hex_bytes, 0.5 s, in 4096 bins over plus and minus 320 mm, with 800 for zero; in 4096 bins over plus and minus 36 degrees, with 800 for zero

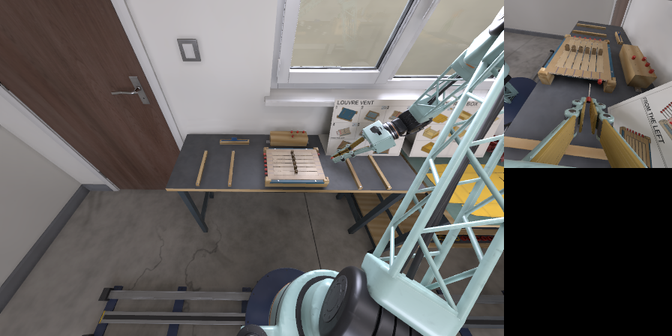R 456 660 622, -71 71 0, 1 0 100, 11. Base. Head 0 50. Camera 707, 0 77 64, 100 0 0

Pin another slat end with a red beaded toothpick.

81F80081F800800800FFF800800800800800
